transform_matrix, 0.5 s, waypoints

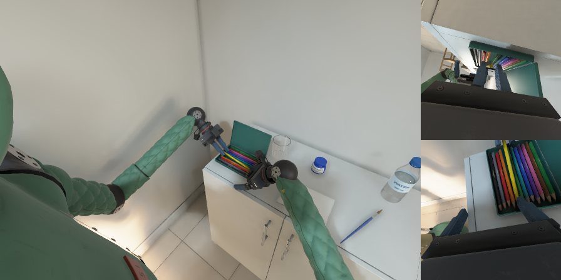R 676 108 20, 0 73 -68, 100 0 1, 110. L 734 261 41, 1 -77 -64, 100 1 0, 21. Camera 154 -196 764, 55 51 -66, 64 -77 -6
right matrix: -0.007 1.000 0.004 0.676 0.681 0.002 0.733 0.108 0.733 0.008 -0.681 0.020; gripper: 0.110
left matrix: -0.003 1.000 0.006 0.734 0.644 0.006 -0.765 0.261 -0.765 0.002 -0.644 0.041; gripper: 0.021

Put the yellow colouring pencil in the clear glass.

right matrix: -0.002 1.000 0.000 0.675 0.682 0.001 0.732 0.108 0.732 0.001 -0.682 0.019
left matrix: -0.003 1.000 0.007 0.735 0.644 0.008 -0.765 0.251 -0.765 0.002 -0.644 0.032; gripper: 0.000
